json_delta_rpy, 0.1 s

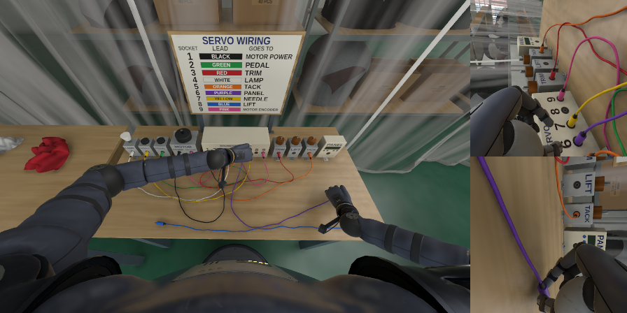R 386 -460 17, 28 -65 -71, 94 35 5, 2, tips 14 34 123, 16 58 124, 7 44 67, -9 40 58, -21 40 53. L 558 -37 108, 70 -2 -71, -3 100 -5, 12, tips 15 -28 124, 16 -66 126, 6 -44 74, -10 -40 66, -21 -39 59. Base. Head 0 54. Camera 123 0 699, 58 0 -81, 0 -100 0

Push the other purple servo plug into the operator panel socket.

{"right": {"position": {"x": 5.4, "y": 0.2, "z": 14.2}, "rotation": {"roll": -1.0, "pitch": 0.9, "yaw": 1.8}, "grip": 0.00, "thumb": {"thumb_x": -0.6, "thumb_y": -3.3, "thumb_z": 1.1}, "index": {"index_x": 0.2, "index_y": 2.7, "index_z": 0.9}}}
